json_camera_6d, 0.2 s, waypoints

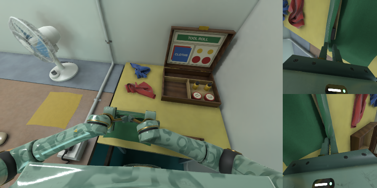R 45 134 599, 9 0 100, 13 -99 -1, 6. L -140 117 612, 9 1 100, -13 99 0, 16. Base. Head 3 54. Camera 1380, 0 -58 -81
{"right": {"position": [0.045, 0.134, 0.599], "rotation": [-0.988, -0.127, 0.087, 0.126, -0.992, -0.010], "gripper": 0.006}, "left": {"position": [-0.140, 0.117, 0.612], "rotation": [0.987, 0.134, -0.092, -0.135, 0.991, -0.001], "gripper": 0.016}, "base": [0.000, 0.000, 0.000], "head": [0.051, 0.949]}

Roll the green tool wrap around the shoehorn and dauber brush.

{"right": {"position": [0.044, 0.135, 0.598], "rotation": [-0.988, -0.127, 0.089, 0.126, -0.992, -0.010], "gripper": 0.024}, "left": {"position": [-0.140, 0.118, 0.610], "rotation": [0.987, 0.134, -0.090, -0.134, 0.991, -0.001], "gripper": 0.024}, "base": [0.000, 0.000, 0.000], "head": [0.053, 0.949]}
